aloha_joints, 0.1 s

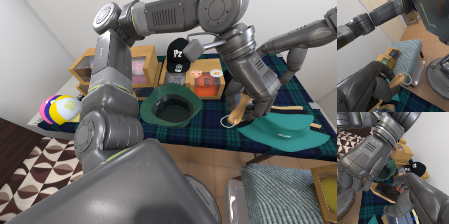R joints 112 -1 -82 60 -52 80 143, 458 143 310, -17 -4 -98, -24 97 0, 60, tips 15 10 124, 21 84 126, 4 86 126, -13 84 122, -27 86 110. L joints 128 61 -94 128 124 -61 -17, 341 121 291, 0 -2 -100, -12 99 -2, 19, tips 17 -30 124, 20 -66 125, 6 -63 126, -12 -59 121, -28 -62 109. Torso joints 184. Camera 118 65 556, 25 53 -81, 80 -58 -13
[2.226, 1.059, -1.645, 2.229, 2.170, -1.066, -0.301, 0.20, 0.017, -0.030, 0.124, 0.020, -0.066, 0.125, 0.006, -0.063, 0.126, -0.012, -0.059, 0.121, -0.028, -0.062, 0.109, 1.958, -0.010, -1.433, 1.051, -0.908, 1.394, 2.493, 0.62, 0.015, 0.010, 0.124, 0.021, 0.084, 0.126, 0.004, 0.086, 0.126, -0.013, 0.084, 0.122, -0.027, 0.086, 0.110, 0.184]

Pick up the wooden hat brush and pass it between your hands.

[2.230, 1.112, -1.643, 2.242, 2.173, -1.088, -0.306, 0.05, 0.020, -0.071, 0.102, 0.020, -0.043, 0.116, 0.005, -0.045, 0.118, -0.012, -0.055, 0.119, -0.028, -0.062, 0.109, 2.023, -0.044, -1.447, 0.957, -0.844, 1.442, 2.465, 0.73, 0.015, 0.004, 0.124, 0.021, 0.089, 0.126, 0.004, 0.089, 0.126, -0.013, 0.089, 0.122, -0.027, 0.089, 0.110, 0.184]
